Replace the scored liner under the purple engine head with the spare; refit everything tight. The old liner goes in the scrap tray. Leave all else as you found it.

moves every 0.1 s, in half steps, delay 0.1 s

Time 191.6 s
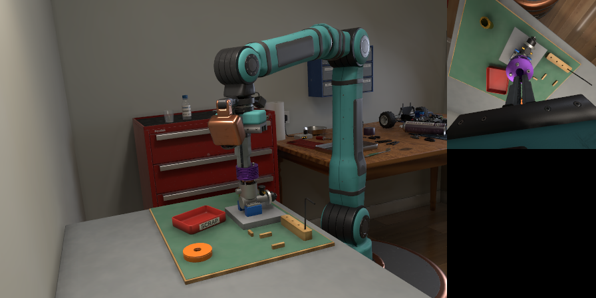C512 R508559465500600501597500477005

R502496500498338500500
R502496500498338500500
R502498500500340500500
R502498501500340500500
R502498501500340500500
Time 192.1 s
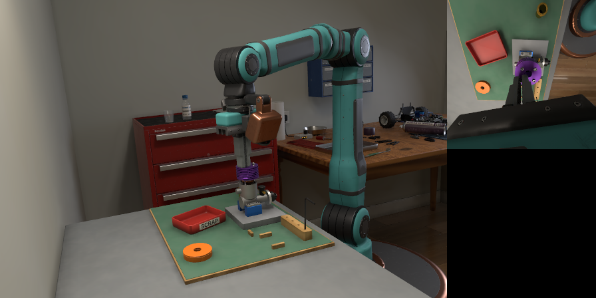C512 R508559464500600500568500573005

R501498501500340500500
R503498501500338500500
R503496501500338500500
R502496502500346500500
R502494500500386500500
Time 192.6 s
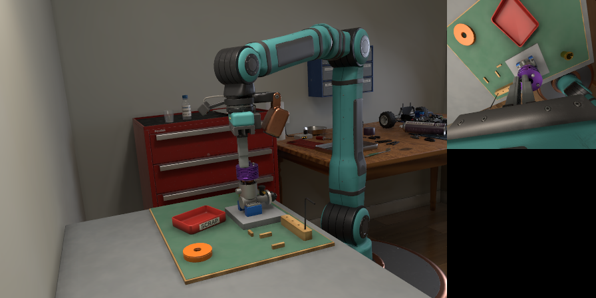C512 R508559464500600500472500596005

R502492501500432500500
hold
hold
R501496503500496500500
hold
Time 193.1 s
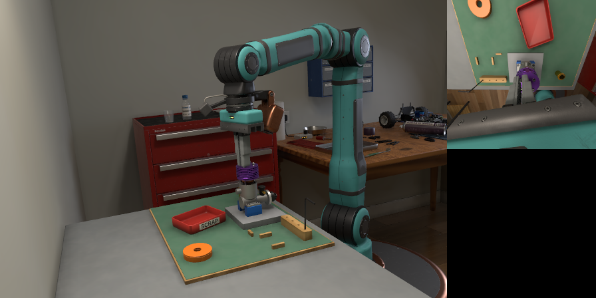C512 R508558464500600500445500583005

hold
hold
R502500501
R502504501500500500510
R502504501500500500506
hold
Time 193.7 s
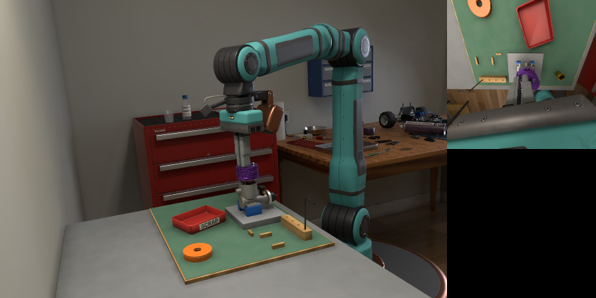C512 R508559464500600500444500583005

hold
hold
hold
R502494501
R503480502
R504462505
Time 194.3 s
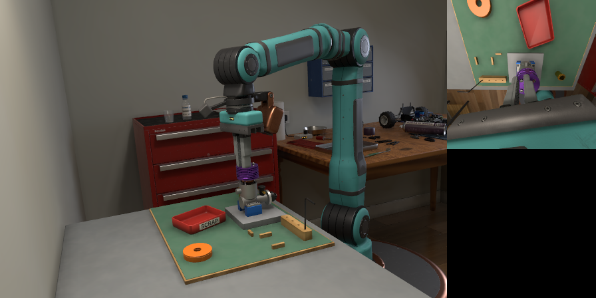C512 R508559464500600500444500583011

R508446517500506500500
R514444529500508500540
R513476530500510500540
R510514521500506500540
R505548510500504500535
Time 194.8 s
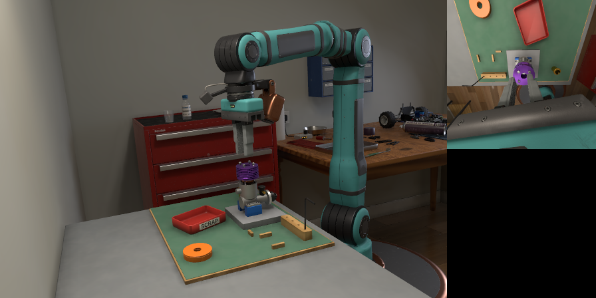C512 R510552468500600500448500585046

R502564504
R502564504
R502556504
R502538504
hold
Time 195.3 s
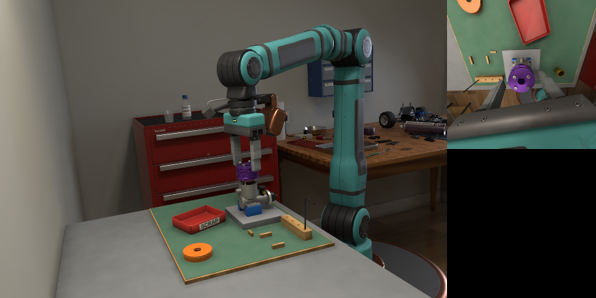C512 R510563468500600500448500586070

hold
R502500501
hold
R502498501500500500475
hold
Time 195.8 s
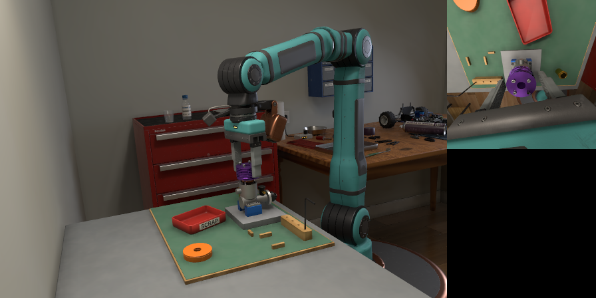C512 R510565468500600500448500586068

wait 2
R502496501
R502494501
R502490501
R502486501
R501484503
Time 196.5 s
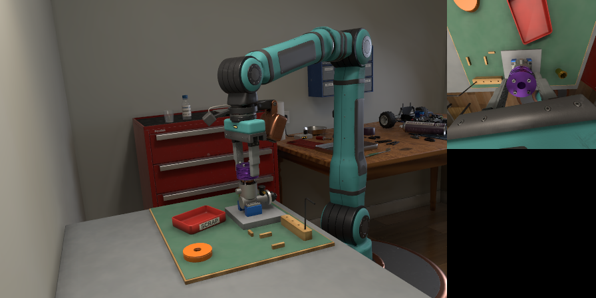C512 R510564468501600500448500586053

R501484503
R501486503
R502488501
hold
hold
